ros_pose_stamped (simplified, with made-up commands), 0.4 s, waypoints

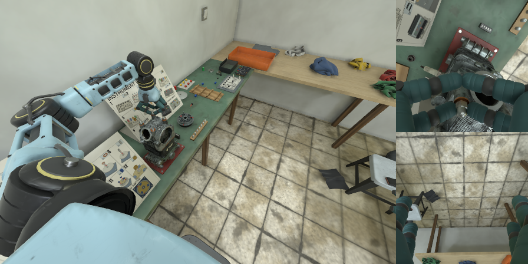R 419 -340 1137, 34 0 -94, 0 100 0, 112, tips 19 -66 131, 19 66 131, -19 66 131, -19 -66 131. L 447 473 1021, -1 0 -100, 46 -89 0, 0, tips 19 6 109, 19 -7 109, -19 -13 109, -19 12 109. Base. Head 31 49. Camera 119 41 1466, 56 34 -75, 52 -85 0
right_pose: {position: {x: 0.4190, y: -0.3399, z: 1.1375}, orientation: {x: 0.001, y: 0.985, z: 0.001, w: 0.172}}
right_gripper: {position: 0.1117}
right_thumb: {thumb_x: 0.0186, thumb_y: -0.0660, thumb_z: 0.1311}
right_index: {index_x: 0.0186, index_y: 0.0660, index_z: 0.1311}
right_middle: {middle_x: -0.0186, middle_y: 0.0660, middle_z: 0.1311}
right_ring: {ring_x: -0.0186, ring_y: -0.0660, ring_z: 0.1311}
left_pose: {position: {x: 0.4470, y: 0.4730, z: 1.0215}, orientation: {x: -0.971, y: -0.239, z: 0.003, w: 0.001}}
left_gripper: {position: 0.0000}
left_thumb: {thumb_x: 0.0186, thumb_y: 0.0065, thumb_z: 0.1086}
left_index: {index_x: 0.0186, index_y: -0.0069, index_z: 0.1085}
left_middle: {middle_x: -0.0186, middle_y: -0.0129, middle_z: 0.1093}
left_ring: {ring_x: -0.0186, ring_y: 0.0124, ring_z: 0.1091}
base: {forward: 0.0000, left: 0.0000, turn_left: 0.000}
head: {pan: 0.548, tilt: 0.850}

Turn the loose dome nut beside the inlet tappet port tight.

right_pose: {position: {x: 0.4189, y: -0.3400, z: 1.1375}, orientation: {x: 0.001, y: 0.985, z: 0.001, w: 0.172}}
right_thumb: {thumb_x: 0.0186, thumb_y: -0.0658, thumb_z: 0.1312}
right_index: {index_x: 0.0186, index_y: 0.0657, index_z: 0.1312}
right_middle: {middle_x: -0.0186, middle_y: 0.0657, middle_z: 0.1312}
right_ring: {ring_x: -0.0186, ring_y: -0.0657, ring_z: 0.1312}
left_pose: {position: {x: 0.4479, y: 0.4715, z: 1.0218}, orientation: {x: -0.982, y: -0.187, z: 0.004, w: 0.001}}
left_thumb: {thumb_x: 0.0185, thumb_y: 0.0058, thumb_z: 0.1083}
left_index: {index_x: 0.0186, index_y: -0.0056, index_z: 0.1081}
left_middle: {middle_x: -0.0186, middle_y: -0.0094, middle_z: 0.1074}
left_ring: {ring_x: -0.0186, ring_y: 0.0092, ring_z: 0.1074}
base: {forward: 0.0000, left: 0.0001, turn_left: 0.000}
